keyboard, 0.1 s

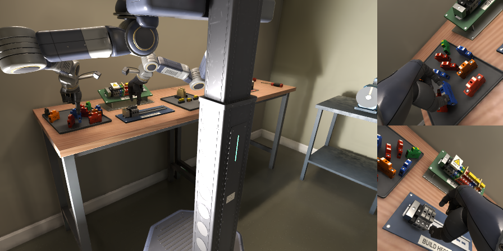R -255 331 1086, -4 100 3, -65 -5 76, 32, tips 15 14 124, 15 80 125, 6 44 74, -10 40 66, -21 39 60. L -479 341 957, -2 100 3, 47 4 -88, 11, tips 15 -28 124, 15 -64 125, 6 -44 69, -10 -40 61, -21 -40 55. Base. Camera 1235, 1 39 92, 100 -3 0

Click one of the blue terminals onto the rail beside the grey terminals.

R> d8 r7 w14 x1 L> d2 r19 w1 x11 thumb 0 3 0 index 0 -3 1 middle 0 0 -1 little 0 0 -1
